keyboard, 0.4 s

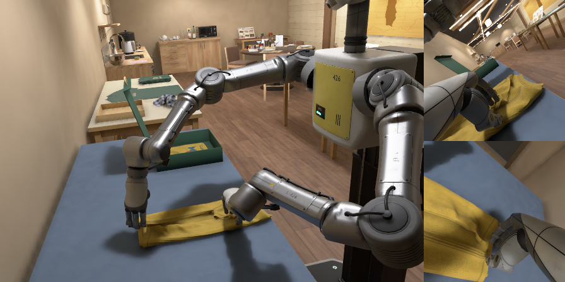R -264 600 902, -13 93 35, -4 35 -94, 26, tips 15 30 134, 24 72 135, 6 72 135, -11 72 132. L 39 609 901, -7 93 35, 18 36 -92, 26, tips 15 -29 134, 25 -72 136, 6 -72 135, -11 -72 131. Base. Camera 649, -2 36 93, 100 7 0

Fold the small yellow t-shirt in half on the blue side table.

R> d2 r14 w4 k5 e5 l1 L> d2 r5 s23 k5 q5 l1
